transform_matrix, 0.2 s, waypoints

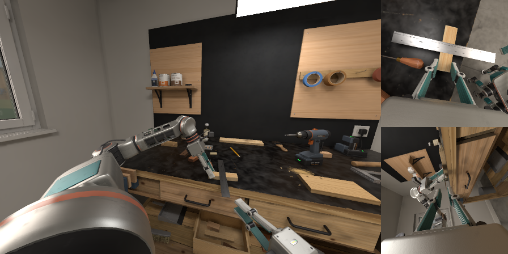R 516 316 24, 10 99 0, 0 0 -100, 20. L 559 533 28, 38 -29 -88, -61 -80 0, 37. Camera 203 82 371, 46 86 -20, 88 -47 0
right matrix: 0.995 -0.004 0.102 0.516 -0.102 0.000 0.995 0.316 -0.004 -1.000 0.000 0.024; gripper: 0.020
left matrix: 0.697 -0.606 0.383 0.559 -0.531 -0.796 -0.292 0.533 0.481 0.000 -0.876 0.028; gripper: 0.037

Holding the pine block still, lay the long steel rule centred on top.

right matrix: 0.995 -0.005 0.098 0.515 -0.098 0.001 0.995 0.300 -0.005 -1.000 0.001 0.025
left matrix: 0.697 -0.606 0.384 0.560 -0.530 -0.796 -0.292 0.534 0.483 0.000 -0.876 0.026; gripper: 0.000
